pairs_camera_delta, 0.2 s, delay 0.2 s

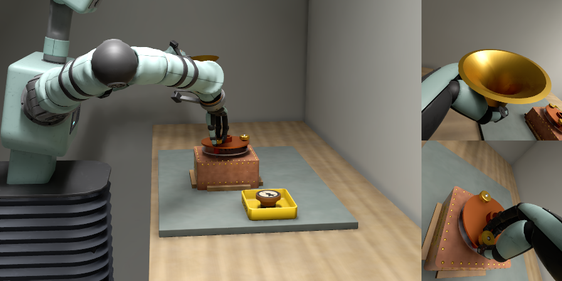R 16 -1 1548, 0 97 25, 43 -23 87, 19, tips 12 24 104, 20 56 105, 5 55 105. L -20 -211 1979, 9 53 -84, -100 3 -8, 27, tips 13 -19 104, 20 -58 105, 5 -60 105. Base. Camera 1363, -1 -97 -25

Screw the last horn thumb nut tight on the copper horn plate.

R: position x=-1 y=+0 z=+0 rotation rx=-0.6 ry=-18.9 rz=-5.0 grip=+4 thumb thumb_x=-1 thumb_y=-3 thumb_z=+0 index index_x=+1 index_y=+2 index_z=+0 middle middle_x=+0 middle_y=+3 middle_z=+0 | L: position x=-1 y=-1 z=+0 rotation rx=+0.1 ry=+0.0 rz=+0.1 grip=-14 thumb thumb_x=+1 thumb_y=-12 thumb_z=-3 index index_x=+0 index_y=+6 index_z=-2 middle middle_x=+0 middle_y=+7 middle_z=-2 | base forward=+0 left=+0 turn_left=+0.0
